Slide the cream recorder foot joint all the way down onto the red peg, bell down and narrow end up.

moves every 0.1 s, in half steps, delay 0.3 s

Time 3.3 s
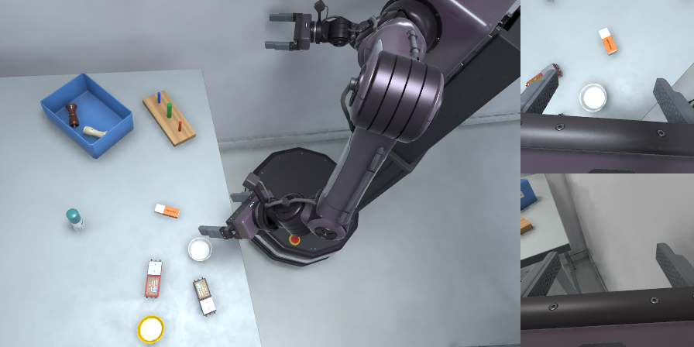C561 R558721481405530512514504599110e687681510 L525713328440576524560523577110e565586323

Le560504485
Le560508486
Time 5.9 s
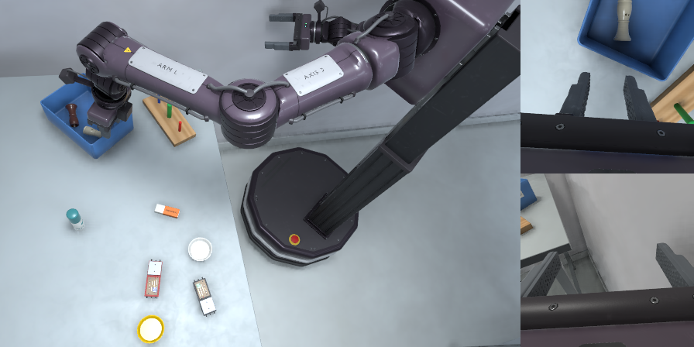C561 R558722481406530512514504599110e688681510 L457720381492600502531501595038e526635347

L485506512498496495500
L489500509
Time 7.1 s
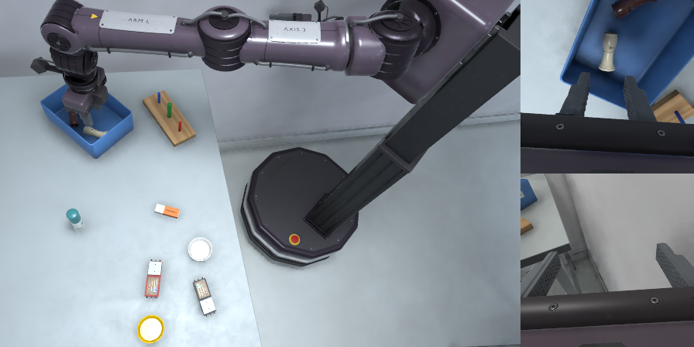C561 R558721481405530512514504599110e687681510 L447724389501600500525500597038e518637385

L511572499e510532514
L518580496499504496500e513544506
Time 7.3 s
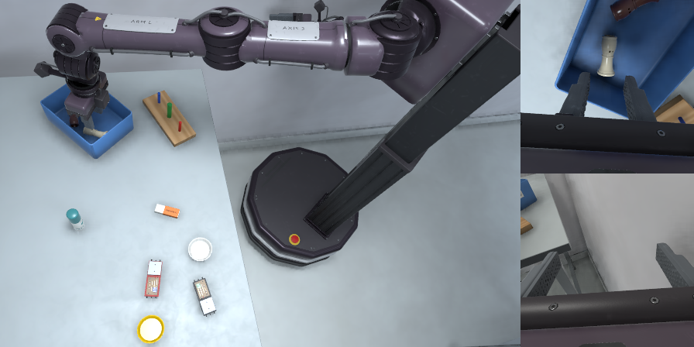C561 R558722481405530512514504599110e688682510 L447729390500600500527500596038e518640387

L511556498e511534504
L505536498e509526503
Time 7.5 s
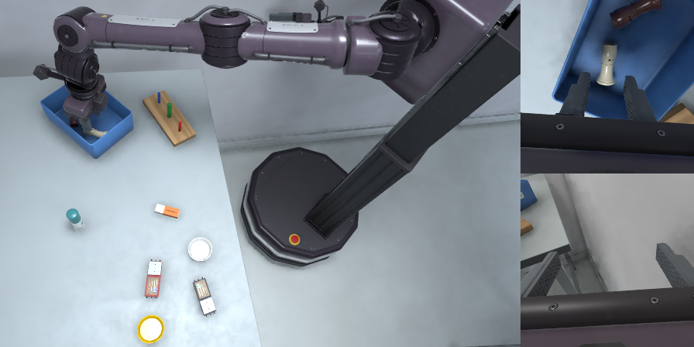C561 R558721481405530512514504599110e687681510 L445733390499600500526500596038e519641388

L504524499e506518502
L504512499e504512501
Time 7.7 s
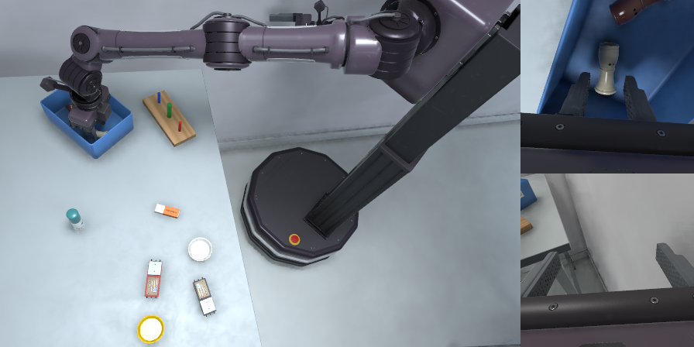C561 R558722481405530512514504599110e687681510 L447742390501600500528500596038e520646389

L506502500500500500500e504508501
Le501502503
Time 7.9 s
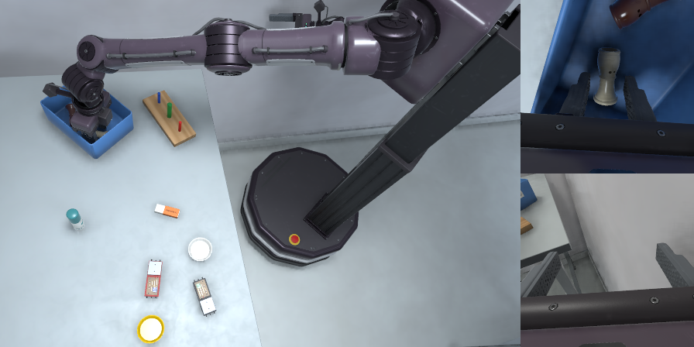C561 R558721481405530512514504599110e687681510 L447747390501600500528500596038e521648389

L504496499500500500462
L504496499
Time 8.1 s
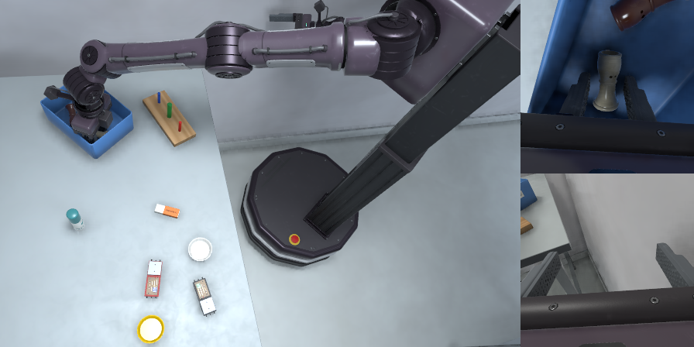C561 R558722481405530512514504599110e688681510 L447749390501600500528500596038e521650389

L506498500
hold
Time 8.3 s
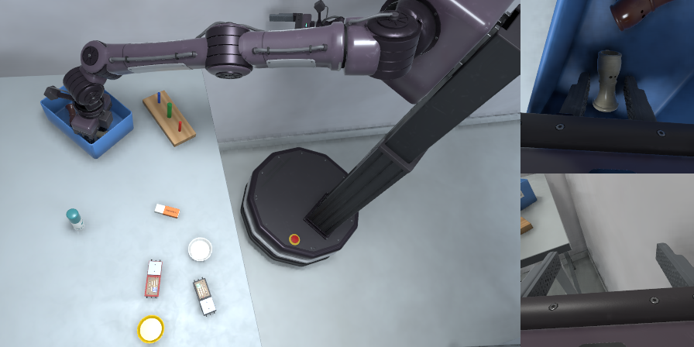C561 R558721481405530512514504599110e687681510 L447749390501600500528500596038e521650389

hold
hold
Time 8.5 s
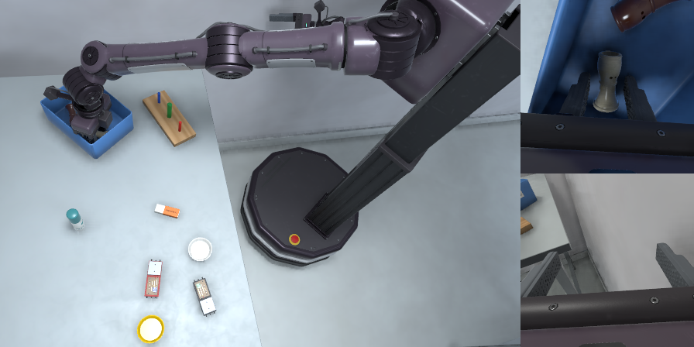C561 R558722481405530512514504599110e687681510 L447749390501600500528500596038e521650389

hold
hold
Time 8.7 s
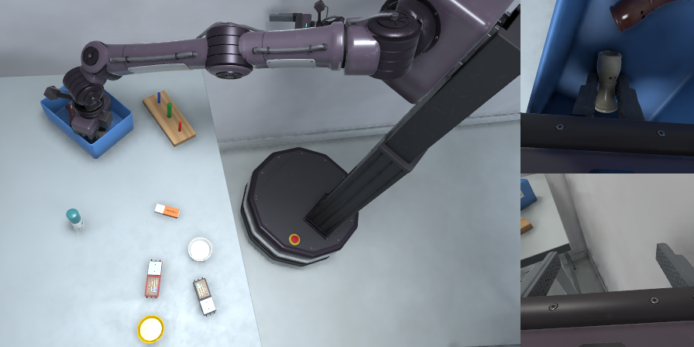C561 R558722481405530512514504599110e687681510 L447749390501600500528500596019e521650389

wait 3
L504494499
L504478499
L506460500
L506438500
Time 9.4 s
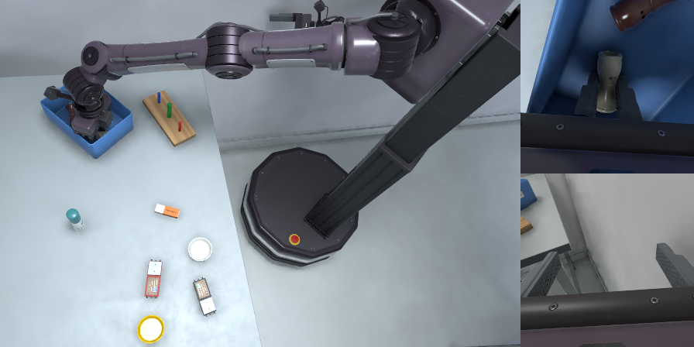C561 R558721481405530512514504599110e687681510 L447749390501600500528500596018e521650389

L507420498
L509416499
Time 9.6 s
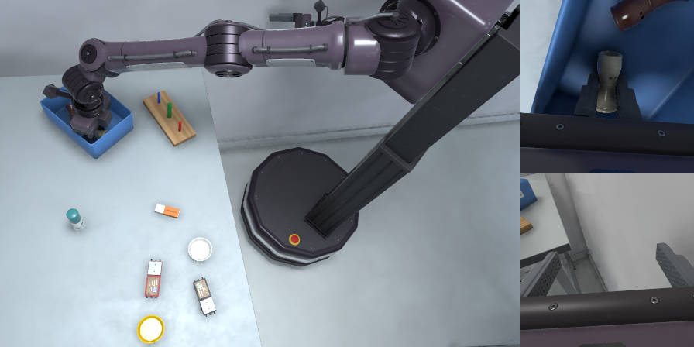C561 R558722481405530512514504599110e687681510 L446746390501600500528500596018e521649389

L509422499
L508442501
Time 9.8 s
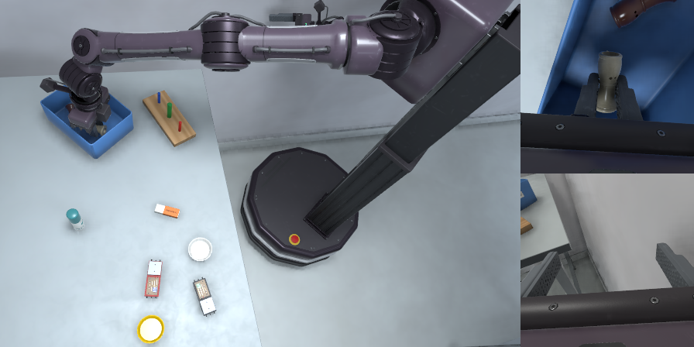C561 R558722481405530512514504599110e687681510 L446739390501600500528500596018e519642386

L506464502
L504484499
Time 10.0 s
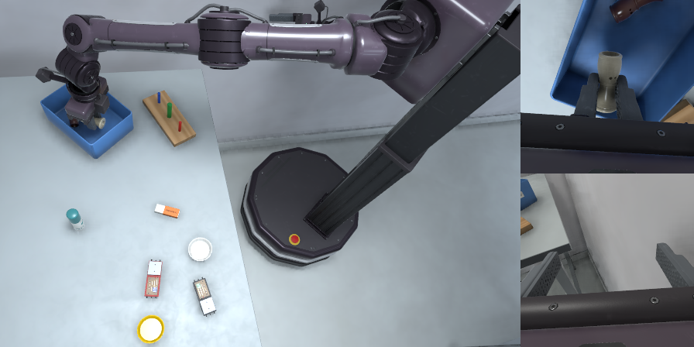C561 R558721481405530512514504599110e687681510 L447730390501600500528500596018e517634381

L504494499
hold
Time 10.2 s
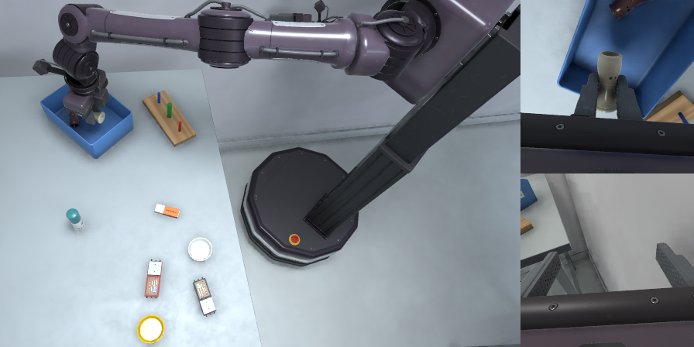C561 R559721481405530512514504599110e687681510 L447725390501600500528500596018e517629378

hold
hold
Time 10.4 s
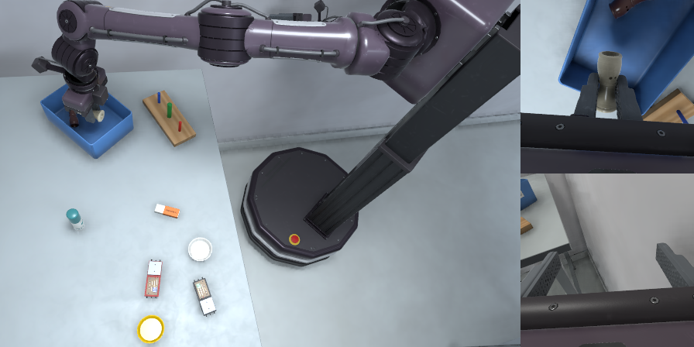C561 R558722481405530512514504599110e687681510 L447724390501600500528500596018e517628378

L506496500
L508494501
L508494501
hold
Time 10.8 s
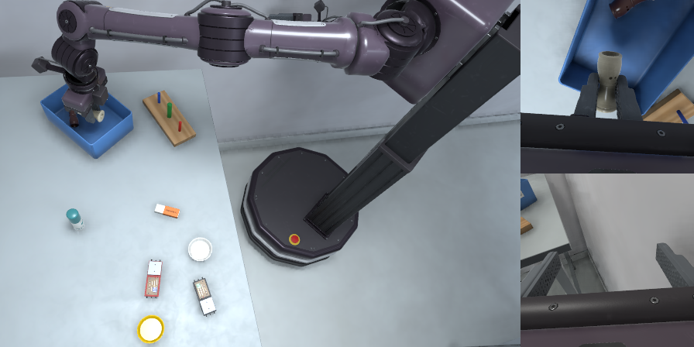C561 R558721481405530512514504599110e687681510 L447724390501600500528500596018e517628377

hold
L506498500501500503500
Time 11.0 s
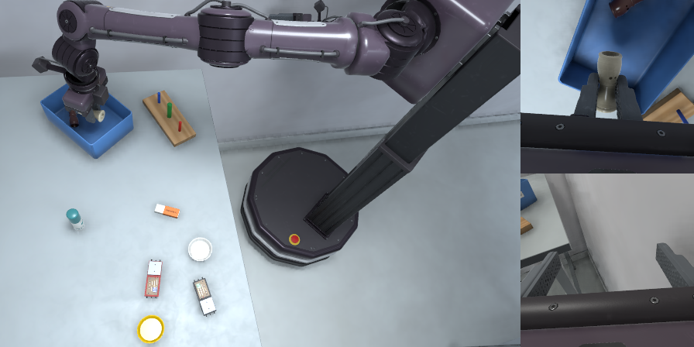C561 R558721481405530512514504599110e687681510 L447724390501600500528500596018e517627377

L513500500504504506500
L518500502511506512500
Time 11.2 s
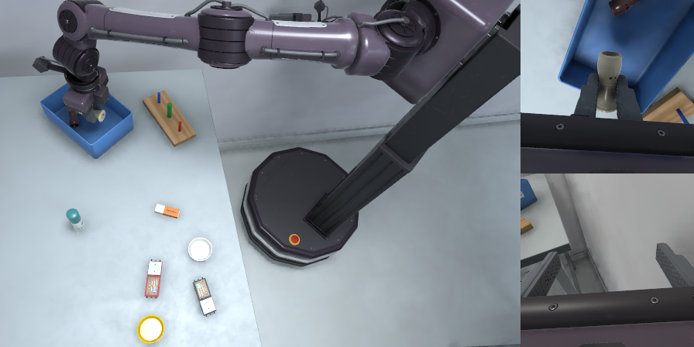C561 R558721481405530512514504599110e687681510 L447724390501600500528500596018e517627376

L528500505519510519500
L535498508523512525500
